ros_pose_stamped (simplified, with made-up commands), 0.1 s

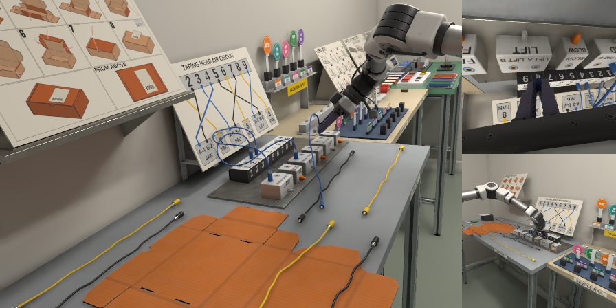R 851 -333 94, 66 24 -71, -35 94 -1, 11. Base. Camera 405 953 458, 50 -81 -30, -86 -50 -9
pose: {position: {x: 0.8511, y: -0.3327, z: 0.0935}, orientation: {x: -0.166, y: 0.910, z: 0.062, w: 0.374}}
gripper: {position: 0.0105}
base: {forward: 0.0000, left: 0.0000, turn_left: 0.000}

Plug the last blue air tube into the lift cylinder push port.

pose: {position: {x: 0.8526, y: -0.3321, z: 0.0909}, orientation: {x: -0.166, y: 0.909, z: 0.064, w: 0.376}}
gripper: {position: 0.0001}
base: {forward: 0.0000, left: 0.0002, turn_left: 0.000}
